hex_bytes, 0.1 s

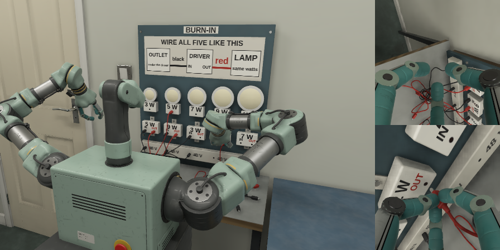R 172 408 1132, 27 61 74, -20 79 -58, 4, tips 0 -6 143, 12 3 145, -11 3 145. L -412 308 1184, 19 83 52, -9 -52 85, 24, tips 0 20 146, 17 -10 147, -17 -10 147. Base. Camera 583, 1 28 96, 100 -2 0

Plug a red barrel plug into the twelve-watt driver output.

8007E08167E47D8805F4B800800800800800800800800800800800800800800800D52800800800800800800800800800800800800
